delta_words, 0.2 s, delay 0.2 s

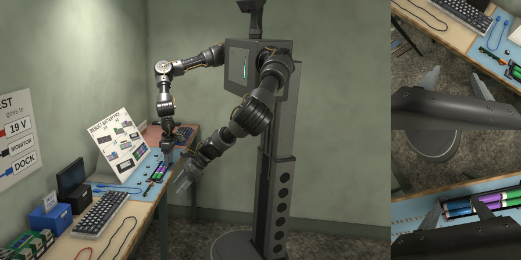R -139 670 1499, 0 100 0, -18 0 -98, 73. L -70 624 1138, -63 77 -13, -21 0 98, 73. Base. Camera 703, 0 31 95, 100 0 0

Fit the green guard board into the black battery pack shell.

R left 8 up 32 near 26 tipnear 2 cw 10 tipright 6 close 40 L right 0 B500500500
